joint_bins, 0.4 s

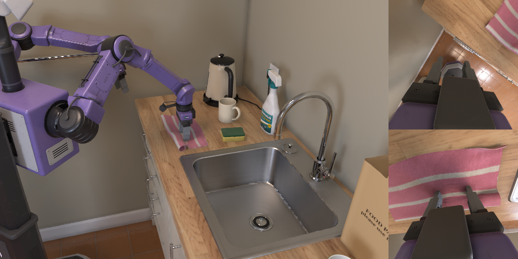R joints 131 -4 -22 91 41 -53 29, 536 -358 924, 1 0 -100, -71 -70 0, 60. L joints 120 11 67 84 88 81 -157, 545 -28 1065, 24 -9 -97, -35 -94 0, 50. Torso joints 761. Camera -614 -1031 1751, 75 41 -52, 48 -88 0

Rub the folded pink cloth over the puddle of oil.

145 113 138 161 134 144 123 163 128 127 128 126 128 128 127 135 128
